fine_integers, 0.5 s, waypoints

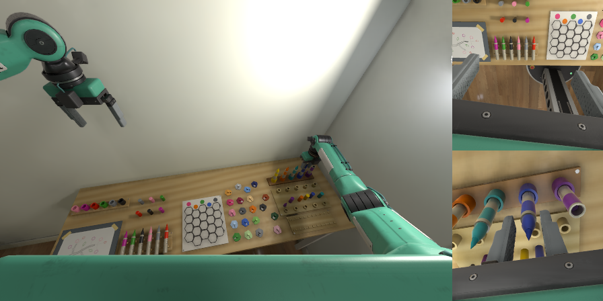R 674 -473 121, 0 0 -100, 17 -98 0, 30. L 501 366 600, 0 0 -100, 0 -100 0, 110. Base. Head 0 49. Camera 133 1 901, 65 0 -76, 0 -100 0
67409,-47348,12121,31271,2727,-62,2965,50056,36624,60000,31396,14,-12,11000,0,0,0,-16,8611

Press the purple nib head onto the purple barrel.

67239,-47258,17221,31276,2718,-84,2965,50202,36587,59906,31390,14,-22,11000,-4,-6,1,-14,8607
